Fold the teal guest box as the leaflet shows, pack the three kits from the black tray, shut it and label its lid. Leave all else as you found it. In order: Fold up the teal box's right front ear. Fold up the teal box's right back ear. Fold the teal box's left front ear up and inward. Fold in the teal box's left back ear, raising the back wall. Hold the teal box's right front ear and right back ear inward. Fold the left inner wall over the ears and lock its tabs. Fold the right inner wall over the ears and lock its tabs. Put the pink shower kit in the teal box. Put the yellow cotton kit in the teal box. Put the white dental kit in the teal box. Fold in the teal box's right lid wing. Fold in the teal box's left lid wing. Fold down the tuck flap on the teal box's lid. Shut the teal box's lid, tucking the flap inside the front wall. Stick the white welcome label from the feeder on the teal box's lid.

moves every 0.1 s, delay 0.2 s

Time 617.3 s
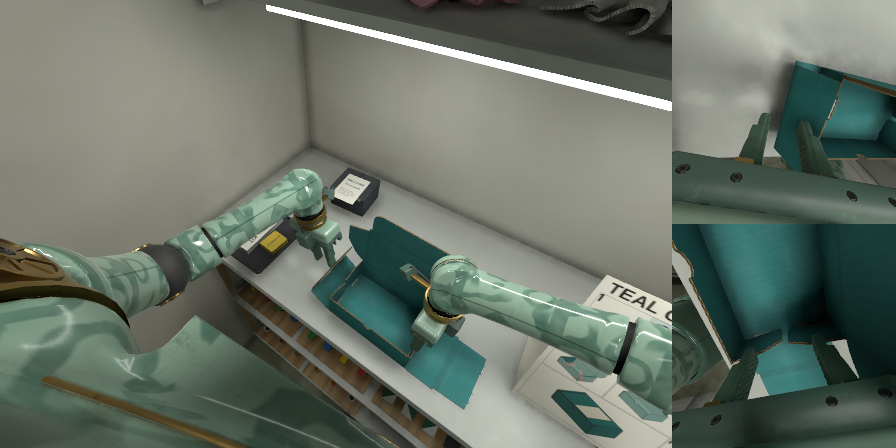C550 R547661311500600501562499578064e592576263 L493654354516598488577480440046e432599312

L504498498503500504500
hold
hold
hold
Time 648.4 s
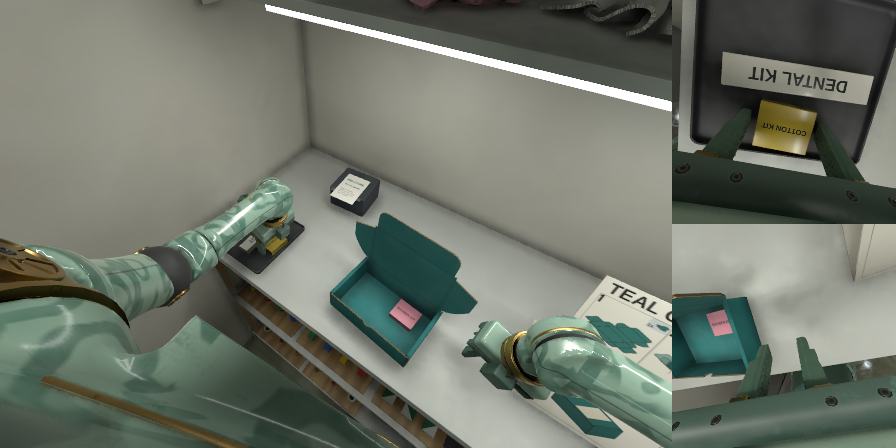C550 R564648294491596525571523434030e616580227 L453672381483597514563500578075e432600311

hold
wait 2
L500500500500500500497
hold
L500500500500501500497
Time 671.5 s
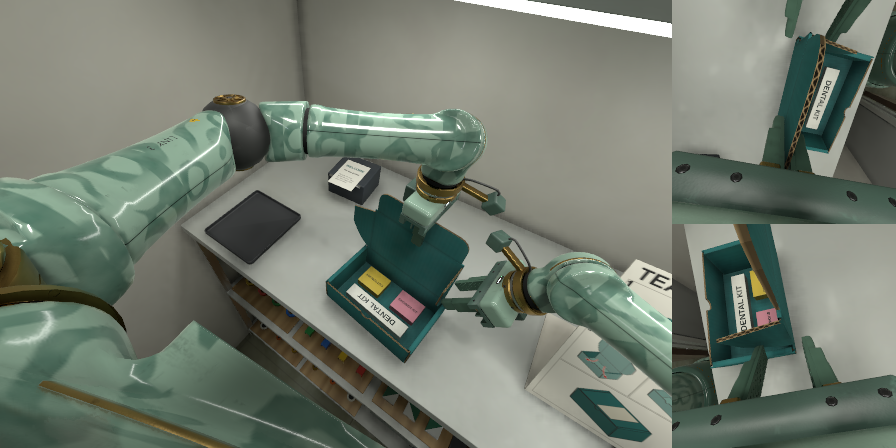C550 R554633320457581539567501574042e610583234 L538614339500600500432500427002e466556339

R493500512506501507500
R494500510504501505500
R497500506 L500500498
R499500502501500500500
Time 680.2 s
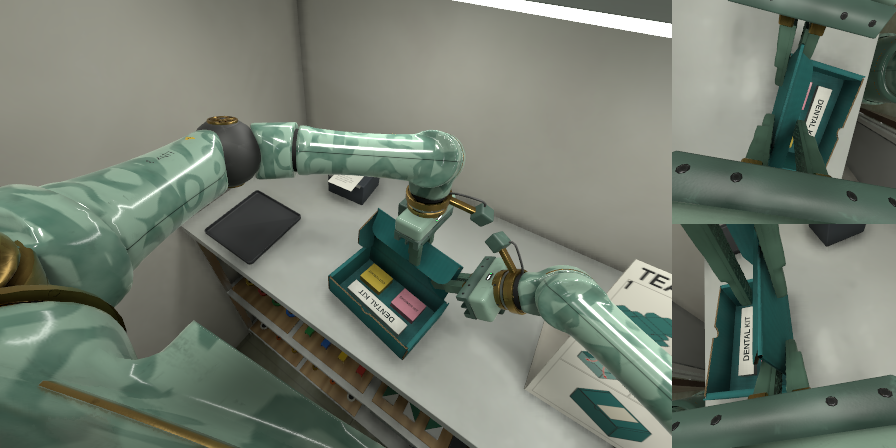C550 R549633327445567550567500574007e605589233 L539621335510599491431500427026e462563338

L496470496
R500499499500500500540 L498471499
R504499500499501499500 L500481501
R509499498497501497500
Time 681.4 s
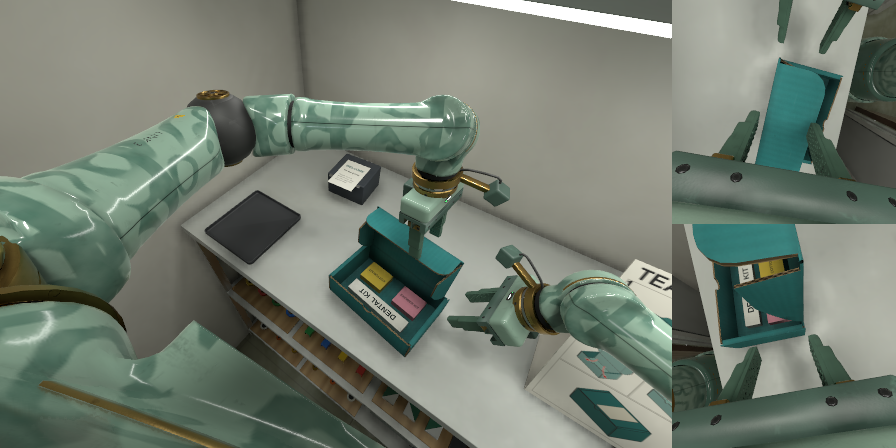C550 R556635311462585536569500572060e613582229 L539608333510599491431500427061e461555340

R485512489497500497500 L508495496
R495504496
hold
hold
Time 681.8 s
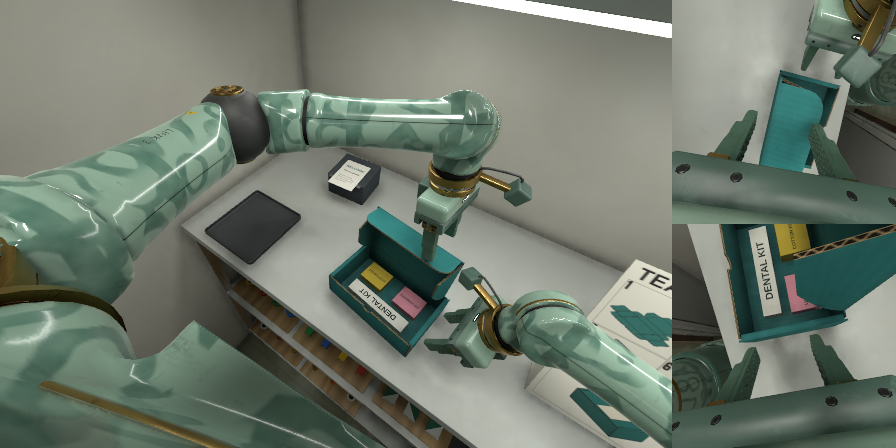C550 R548642305467589531569500573060e609586230 L544606331510599490431500427061e467554339

hold
hold
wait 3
R497504507500501500500 L497504501500501500500
R494508514500502500500 L496509503500502500500
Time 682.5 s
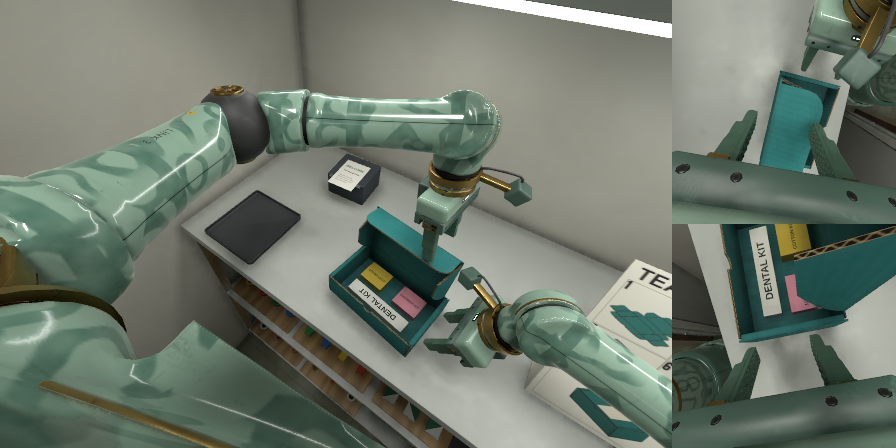C550 R548642305467589531569500573060e609586231 L544606331510599491431500427061e466554339

R495513511 L496515502
R498514504 L496519498500501500494
R500510499 L491520490
L485519483500500499495
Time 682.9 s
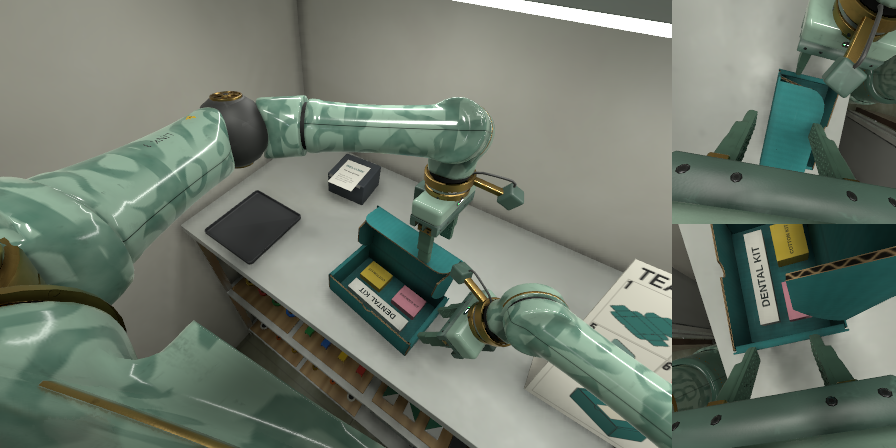C550 R546645309467589531570500572060e606588233 L543610332510599490430500429061e466556339

L481522481
L480527481
L482531483503499497500
L486532487507499494496
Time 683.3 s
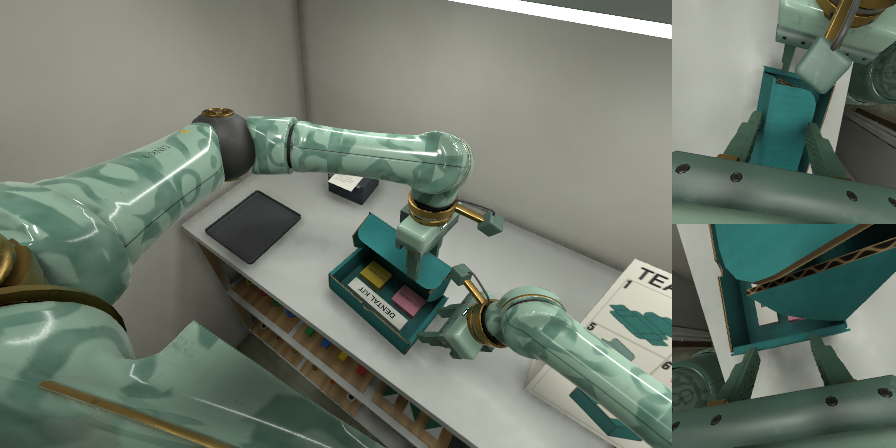C550 R546645310467588533570500571059e606588233 L537618326511599491430501429051e460561339

L489530490511498489500
L491526492514497486495
L493521494514497485500
L495517496512497487500
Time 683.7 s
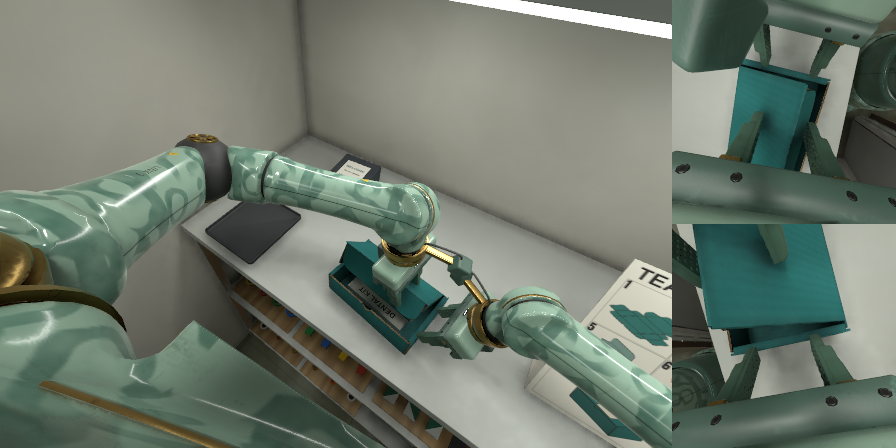C550 R546645310467588533570500571059e606588233 L531630320520598501432514428048e450571336

L496514497508498492500
L498511498504499496500
L499506499
hold
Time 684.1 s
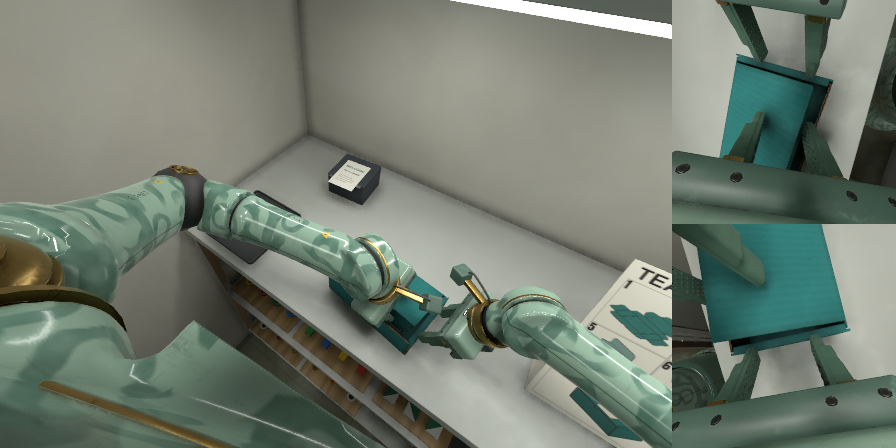C550 R546645310467588533570500571059e606588233 L529637318537591519439539431044e441579331

hold
L494502497497500503518
L489503493493501506500
L491504494490501510500
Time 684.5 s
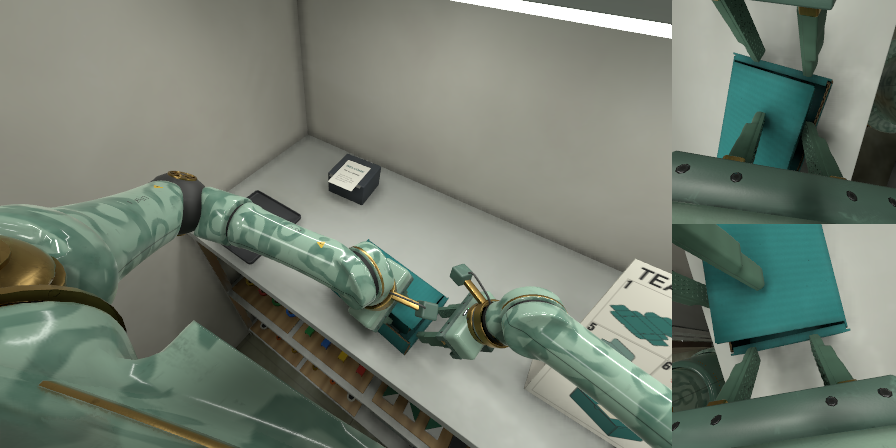C550 R546645310467588533570500571059e606588233 L528639317538590520440541432044e440580331

L496504497488502513500
L498505499487503513500
L499506499487503513500
L500508500488502511500
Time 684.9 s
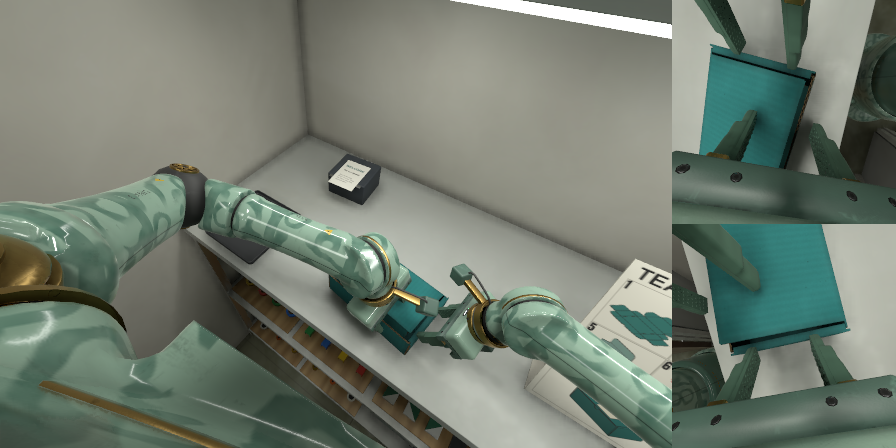C550 R546645310467588533570500571059e606588233 L525640315526596508434524429062e443578332

L501508500491501509497
L501505501495501505497
L500502500
hold
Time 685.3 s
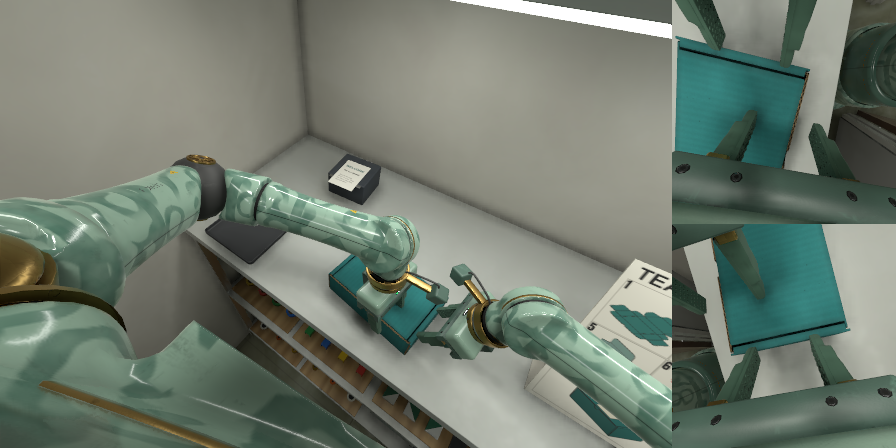C550 R546645310467588533570500571059e606588233 L525643314511599491430501429059e450576334

hold
hold
hold
R500495498 L500491500
R500483499 L500481504498500500500
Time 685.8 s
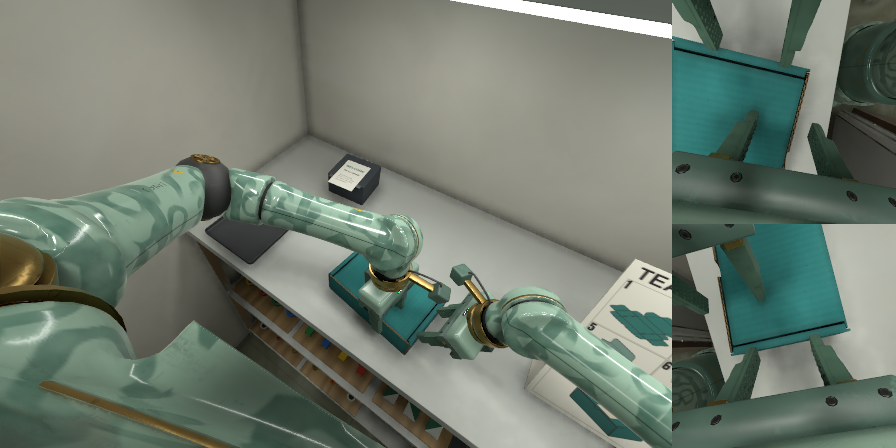C550 R546645310467588533570500571059e606588233 L525643314509599489430499429059e450576334

R499480505497500498500 L501474522492500496500
R499488508495499497490 L501474542487500490496
R498494511494499497500 L499478555487500484500
R499495513494499496481 L497483560492500480493
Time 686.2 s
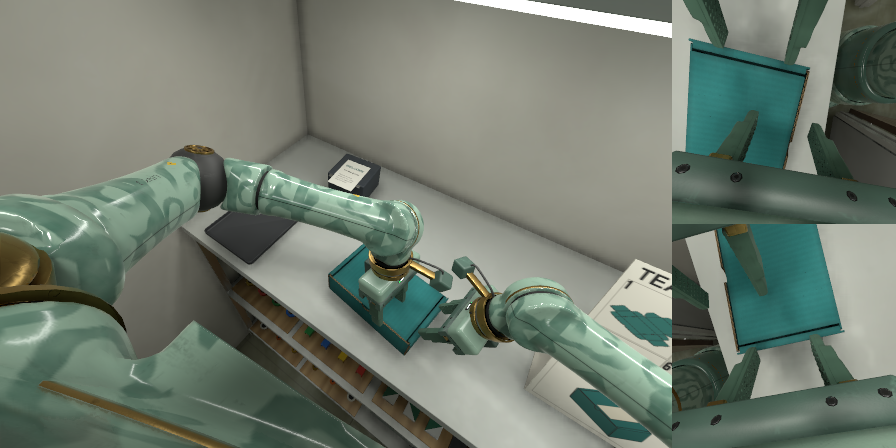C550 R546640310468590531570500571060e607586236 L525637318511598485429497429059e448572336

R499494512494499495500 L494490562499498475500
R499494512494499495486 L491497562506496472493
R499493512494499495500 L486503563512494472500
R498493512494499494487 L482506563517492473493
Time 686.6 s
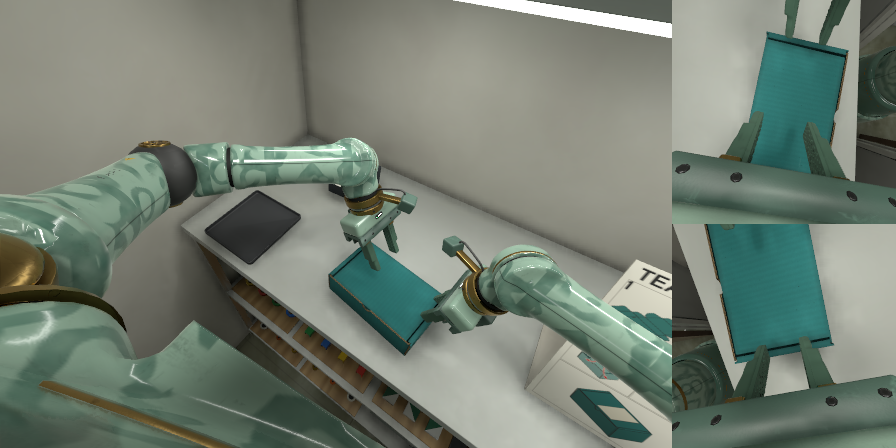C550 R546638315473594523569503572036e604582245 L524629342538588473430508429048e435571334

R499494512494499493500 L478508562521489475500
R499494511494500493492 L475509560523487478496
R498493510495500493500 L471510557525486483500
R498493510495500493500 L468510555527485488500
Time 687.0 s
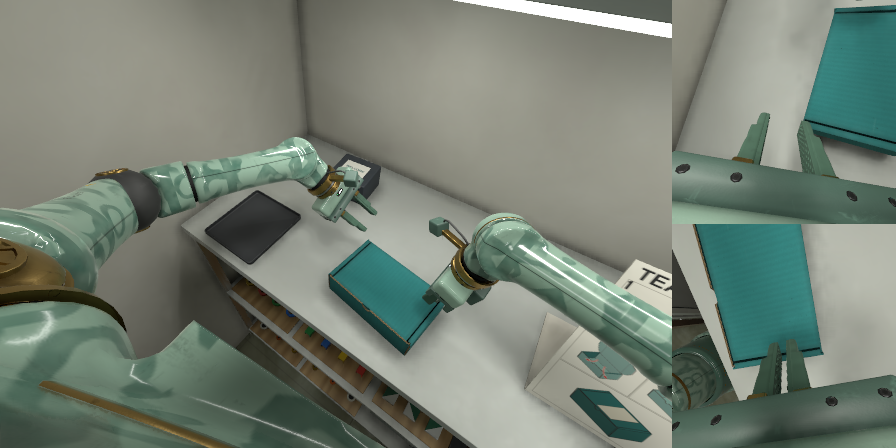C550 R545635320481597514568503573008e599577255 L516631369571570496449548429034e422578327

R499493509496500494500 L467508551528486492500
R499493508496500494500 L468508547527487496500
R500494507497500494500 L472507538523488499500
R499495506498500495500 L479506528518491501500
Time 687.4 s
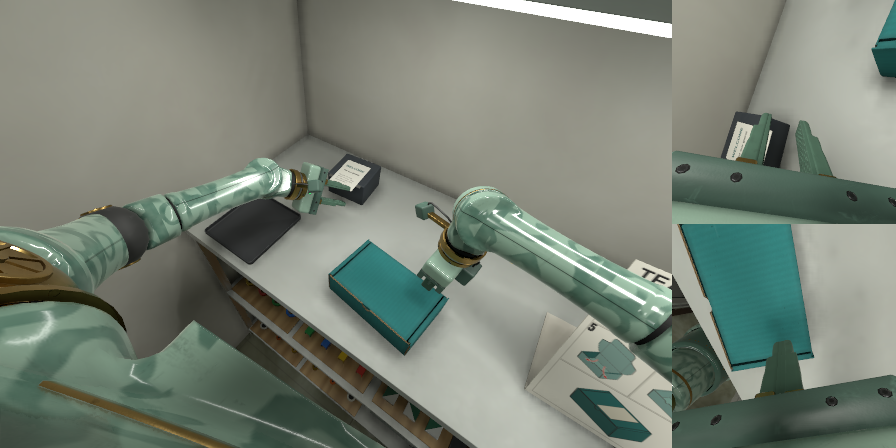C550 R544632325490599506569502573000e592572263 L503634393580549534474580447030e418588317

R499497504 L489504514510495501500
R500499501499500499500
L501500499
hold
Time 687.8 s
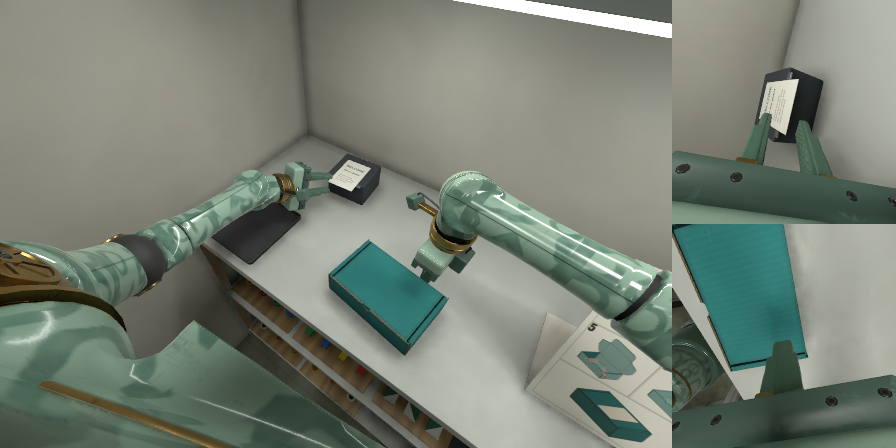C550 R544630328497600503569500573000e588569267 L493636405575537555479592466030e423595312

hold
hold
L501500499
R500500500
L501500499
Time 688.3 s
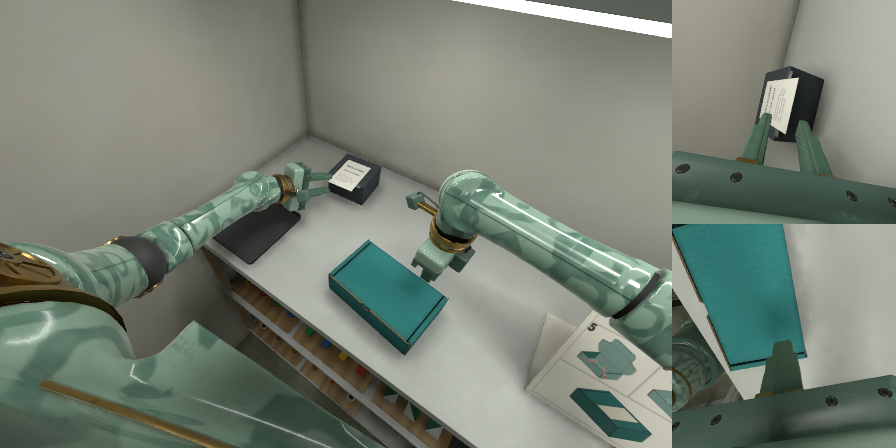C550 R544630328497600502569500573000e588569268 L494636405575537555479592466030e423596312

hold
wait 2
L506502503
L512505507
L515506510
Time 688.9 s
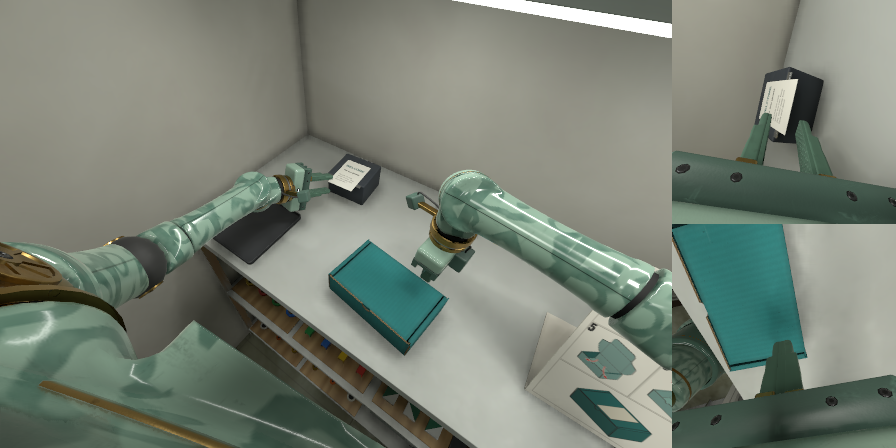C550 R544631328497600502569500573000e587569268 L494636405575537555479592466030e423596312

L514505510
L509502506
hold
hold
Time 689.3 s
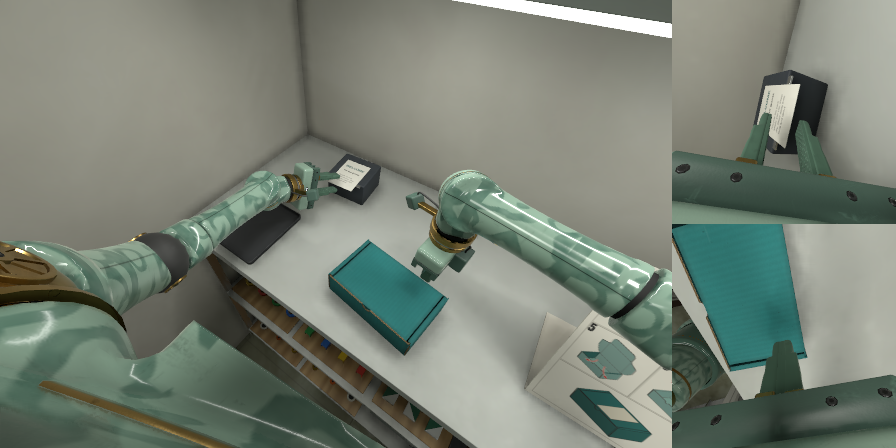C550 R544631328497600502569500573000e587569268 L499639409575537555480592466030e432596315

hold
hold
L500500500501500500470
hold
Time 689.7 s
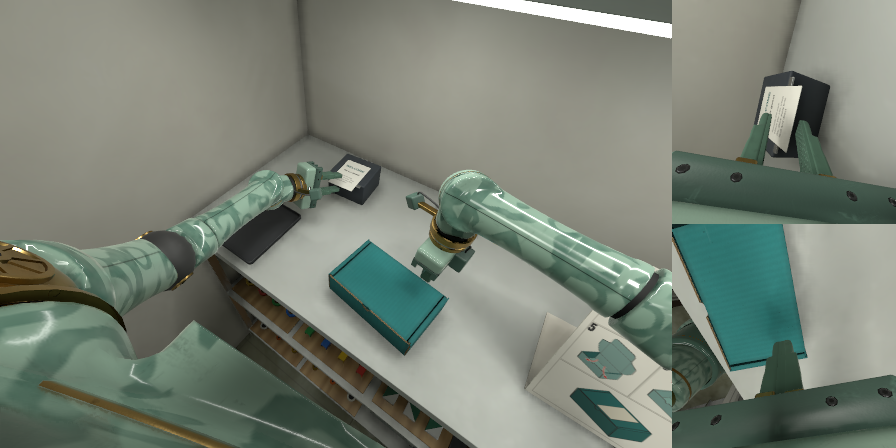C550 R544630328497600502569500573000e587569268 L500639410575537555480592466030e433596315

L500500499500500500500
Le497498502
hold
R500500500
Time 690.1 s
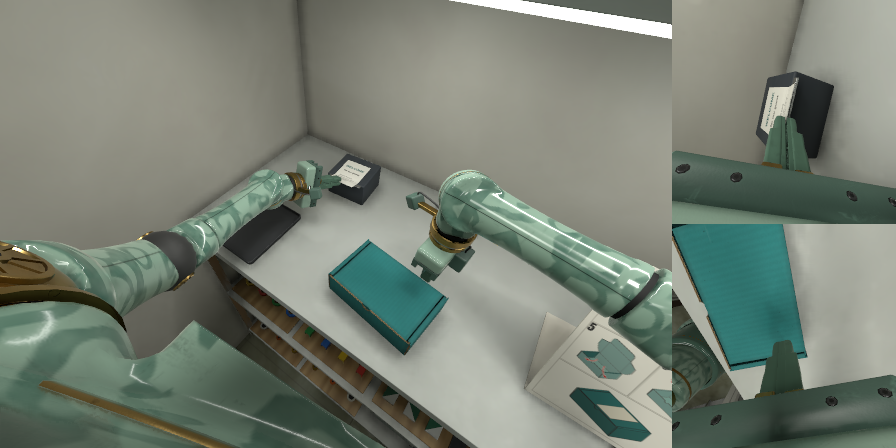C550 R544630328497600502569500573000e587569268 L500638410575535556480593468000e433596315

hold
hold
L497492497
L496478496
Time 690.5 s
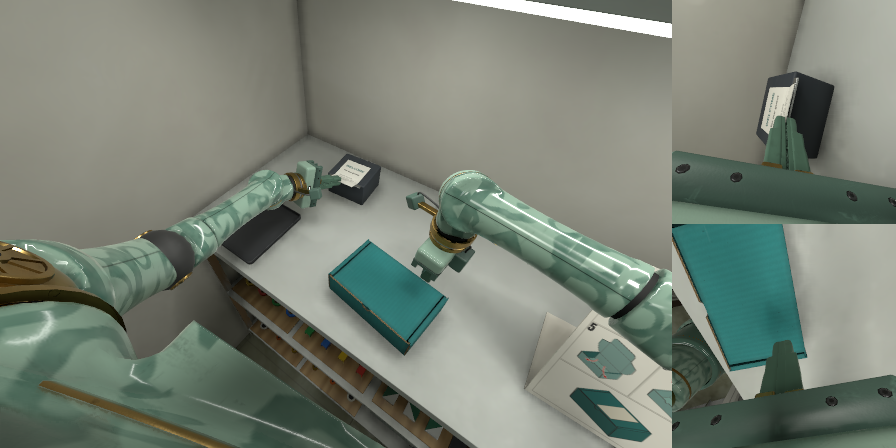C550 R544631328497600502569500573000e587569268 L500638410575535556480593469000e433596316

L493463495
L495457492499501501500
L506463481499507505500
L518473467498512509500
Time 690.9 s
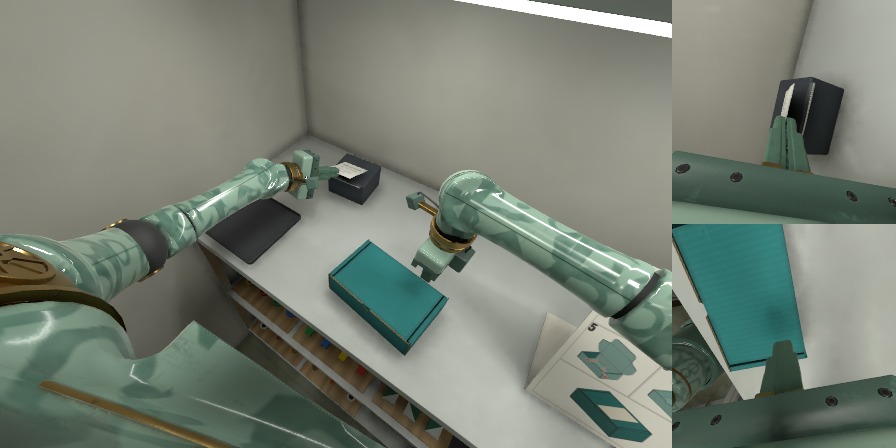C550 R544630328497600502569500573000e588569268 L499627408575537556479592467000e424592317

L525479457497514511500
L527482451496514512500
L528485448496511511500
L529489448497507509500
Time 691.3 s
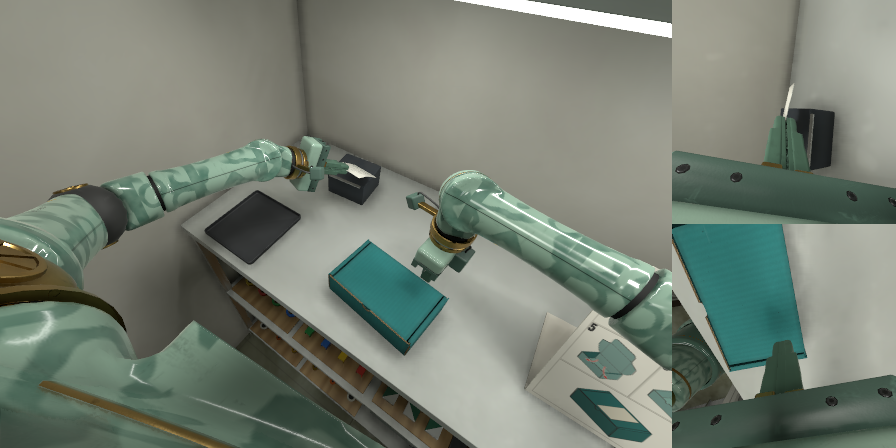C550 R544631328497600502569500573000e587569268 L506616394577548542462587469000e412579321

L529494448497502505500
L527499449497498502500
L523504448498495498500
L518508447500493494500
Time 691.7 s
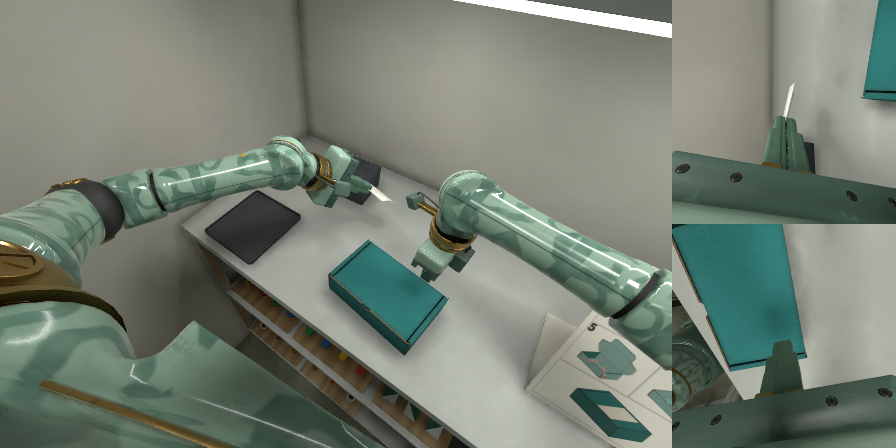C550 R544631328497600502569500573000e587569268 L518613372573558535451581468000e412577322

L512512446501495492500
L507515445502498490500
L502517445503501489500
L499517447504503490500
